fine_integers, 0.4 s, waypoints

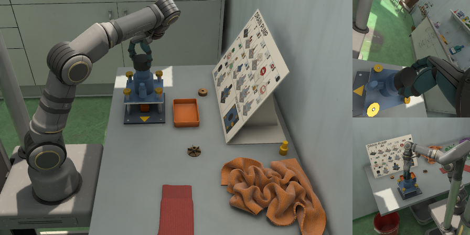R 320 300 190, 2 0 -100, -77 64 -2, 52, tips 13 7 105, 18 71 105, 4 71 105. Base. Camera 410 -754 809, 1 77 -63, 100 -3 -1
31985,30008,19001,-13259,28277,-172,5150,1318,722,10452,1806,7138,10522,355,7127,10515,0,0,0

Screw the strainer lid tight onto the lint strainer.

31987,30084,18065,-13225,28222,-166,3716,1384,2379,10271,1767,6097,10453,368,6393,10427,89,-62,3
